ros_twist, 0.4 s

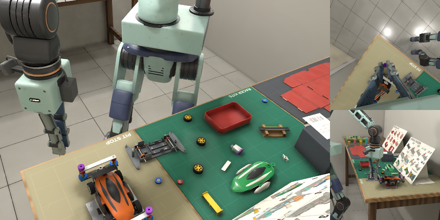R 571 -82 111, 0 0 -100, -99 -11 0, 13. Base. Camera 951 201 576, -76 -12 -64, -21 97 6

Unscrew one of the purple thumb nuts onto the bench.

twist: {linear: {x: 0.002, y: -0.007, z: -0.179}, angular: {x: 0.01, y: 0.00, z: -0.05}}
gripper: {position: 0.000}
cmd_vel: {linear: {x: 0.000, y: 0.000}, angular: {z: 0.000}}
